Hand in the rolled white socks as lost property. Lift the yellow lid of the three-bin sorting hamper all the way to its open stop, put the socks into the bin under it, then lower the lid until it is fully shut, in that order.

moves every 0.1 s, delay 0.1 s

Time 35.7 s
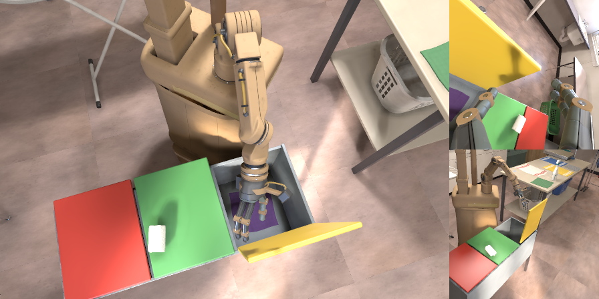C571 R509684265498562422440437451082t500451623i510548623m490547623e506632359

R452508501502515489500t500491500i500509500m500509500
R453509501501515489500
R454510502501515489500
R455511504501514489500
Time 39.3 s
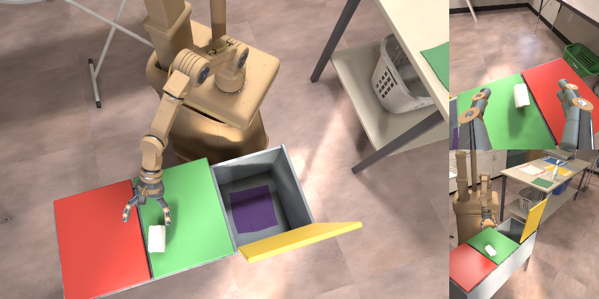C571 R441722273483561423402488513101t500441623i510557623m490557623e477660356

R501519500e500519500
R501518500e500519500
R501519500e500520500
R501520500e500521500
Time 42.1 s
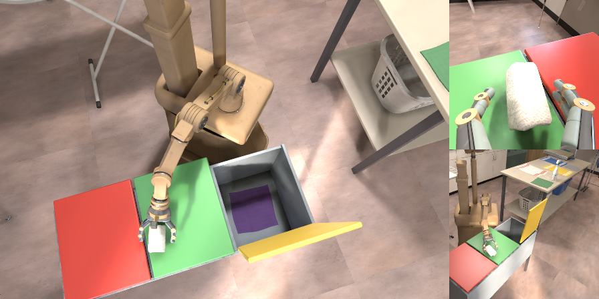C571 R438770262484561423401488510086t500448622i510549623m490549623e473713348

Rt500503500
R500500500t500503501i500496501m500496501
Rt500501500i500498500m500498500
Rt500505500i500493500m500493500
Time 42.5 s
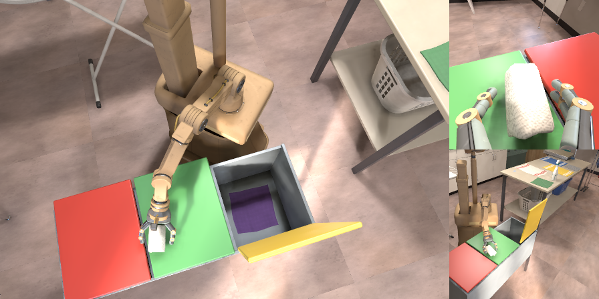C571 R438770261484561423401488510080t500452623i510546623m490546623e473715347

Rt500510500i500489500m500489500
Rt500510500i500489500m500489500
Rt500508500i500488500m500488500
Rt500498500i500499500m500499500
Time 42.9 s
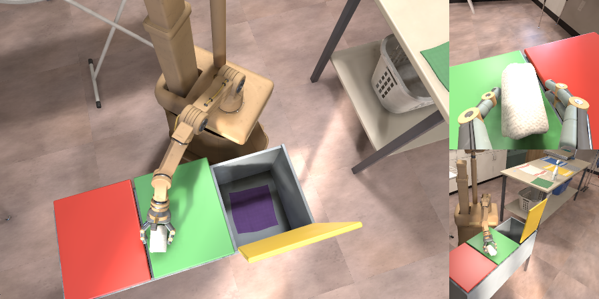C571 R438770261484561423401488511064t500459622i510537623m490538623e473715347

Rt500505500i500496499m500495499
Rt500513499i500492499m500491499
Rt500516499i500491499m500490499
Rt500518498i500487498m500486498
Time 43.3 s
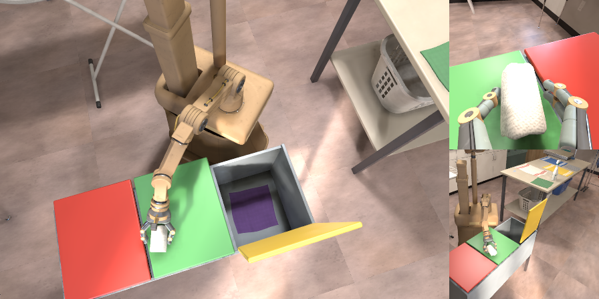C571 R438770261484561423401488511061t500459622i510535623m490536623e473715347

Rt500518498i500486498m500485498
Ri500485498m500484498
Rt500517498
R502498500
R504492500501500500500
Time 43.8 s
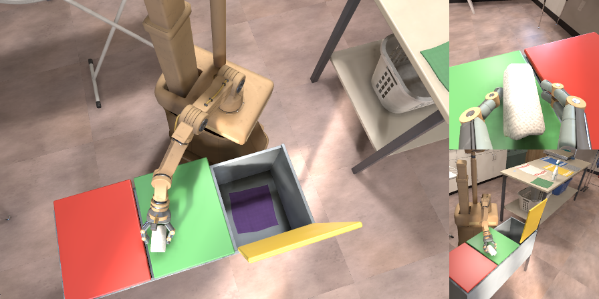C571 R438770261484561423401488511054t500463622i510531623m490532623e473715347

R507484501502500499500
R514480504503500498500
R522481507505501497500t500518497i500487498m500486498
R529483510507502496500
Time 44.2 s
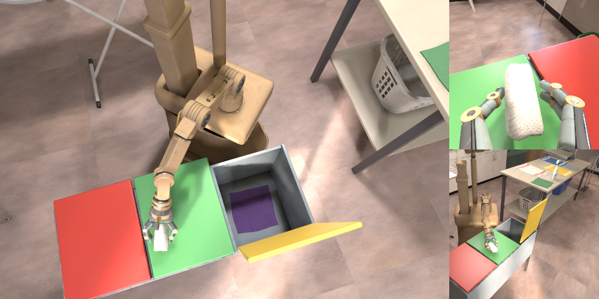C571 R443763262485564425401490511050t500465622i510529623m490530623e475710348

R534485512508502495500
R539486514508502495500
R542488516508502495500
R546490518509502495500
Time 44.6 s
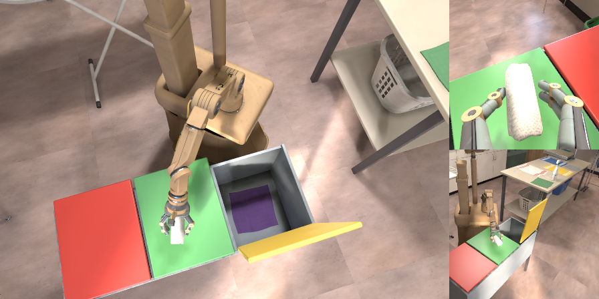C571 R458757268488573433401495513046t500467622i510527623m490529623e484698351

R549492520509502495500
R551495520509502495500
R552499520509502494500
R551504521509503494500
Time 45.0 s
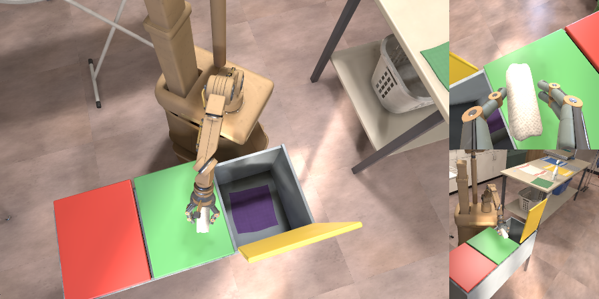C571 R480754277491582443401501517044t500468622i510526623m490528623e494690357

R550509522509503495500t500517496i500487497m500485497
R549514522510503495500
R547520521510504495500
R542528520509505496500
